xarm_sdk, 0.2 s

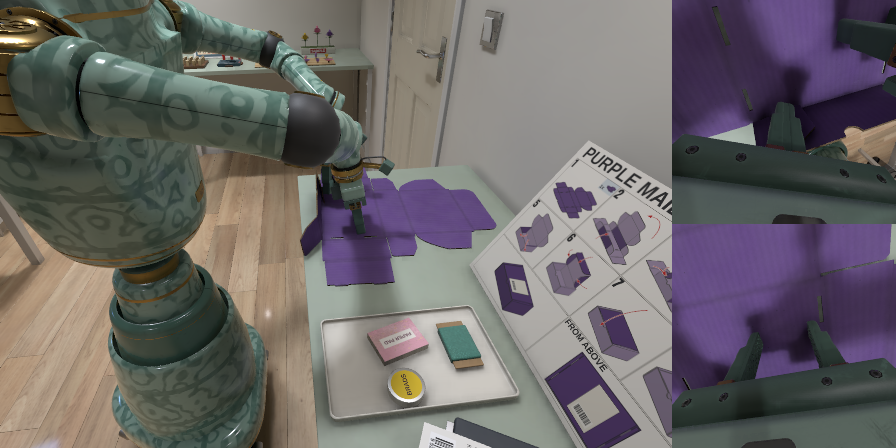R 488 19 16, 19 0 -98, -1 -100 0, 56. L 424 143 34, -4 -27 -96, -42 -87 26, 0. Base. Camera 374 -680 505, 7 81 -58, 100 -9 -1
right.set_servo_cartesian([487.7, 18.8, 16.3, 180.0, -11.1, -0.4])
right.set_gripper_position(435)
left.set_servo_cartesian([423.8, 143.3, 33.8, 164.9, -4.4, -24.4])
left.set_gripper_position(0)
base.move(0.0, 0.0, 0.0)

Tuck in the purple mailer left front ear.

right.set_servo_cartesian([487.2, 16.7, 5.8, 180.0, -10.9, -0.3])
right.set_gripper_position(436)
left.set_servo_cartesian([446.9, 167.0, 36.1, 167.0, -3.2, -19.8])
left.set_gripper_position(309)
base.move(-0.1, 0.0, 0.0)
